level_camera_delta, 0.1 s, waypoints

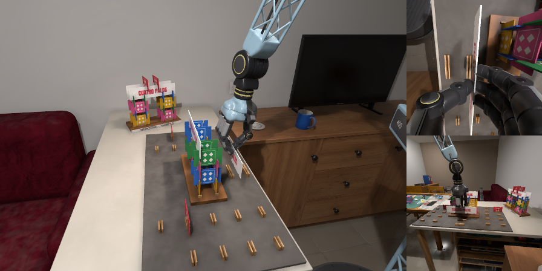R 107 417 716, -13 99 -3, -97 -13 -19, 0, tips 0 -12 175, 30 10 178, 0 9 178, -30 9 178. Base. Camera 552, 1 47 88, 100 -2 0

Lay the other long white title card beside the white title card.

R496459499500500499501t500511495i500496499m500494497r500495498 B500500500
